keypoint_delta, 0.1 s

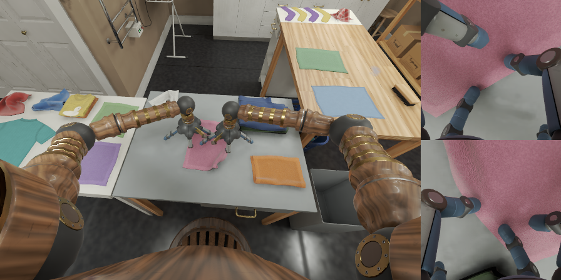R 90 851 500, 0 100 0, -3 0 100, 44, tips 0 -34 176, 140 0 162, 0 30 175, -142 0 162. L -108 851 531, 0 100 0, 4 0 -100, 60, tips 0 40 179, 146 0 157, 0 -39 179, -146 0 158. Base. Head 5 58. Camera 1673, 0 85 53, 100 0 0

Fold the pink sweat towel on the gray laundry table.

R500503500500500484499500516t500494502i506500495m500510504r495500495 L500501500499500505500500496t500500500i500500500m500500500r500500500 B500500500 E500500
